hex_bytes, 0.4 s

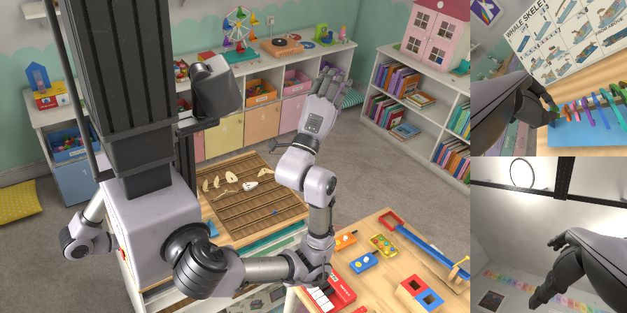R 232 479 831, 51 -4 86, -1 -100 -4, 96, tips 15 -12 123, 26 105 124, 5 106 125, -16 106 122, -40 102 103. L -316 1264 1043, -3 100 1, 70 2 -71, 0, tips 15 -35 124, 21 -56 126, 5 -45 63, -12 -43 56, -28 -40 51. Base. Camera 1388, 1 64 77, 100 -2 0

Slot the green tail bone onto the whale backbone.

8008008008008008000008008008008008008008008008008008008008008008008068048EB800800800FFE800800800800800800800800800800800800800800800800800800
